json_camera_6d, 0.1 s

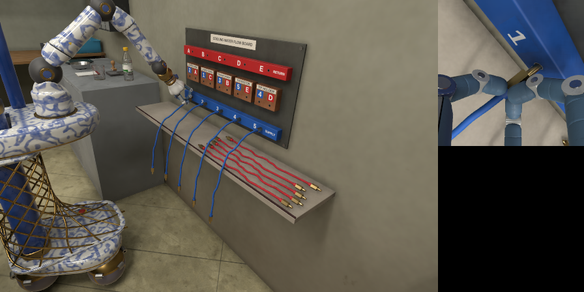R -171 -247 1436, 48 54 69, 80 5 -59, 5, tips 0 -13 133, 5 3 124, -9 9 134. Base. Camera 1314, 4 -89 -46
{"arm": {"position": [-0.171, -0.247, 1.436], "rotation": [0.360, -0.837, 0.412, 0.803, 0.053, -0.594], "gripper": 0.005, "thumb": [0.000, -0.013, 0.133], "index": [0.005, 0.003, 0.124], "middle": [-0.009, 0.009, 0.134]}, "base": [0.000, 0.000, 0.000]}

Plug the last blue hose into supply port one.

{"arm": {"position": [-0.169, -0.251, 1.435], "rotation": [0.344, -0.854, 0.389, 0.796, 0.045, -0.604], "gripper": 0.000, "thumb": [0.000, -0.005, 0.127], "index": [0.006, 0.003, 0.126], "middle": [-0.002, -0.002, 0.126]}, "base": [0.000, 0.000, 0.000]}
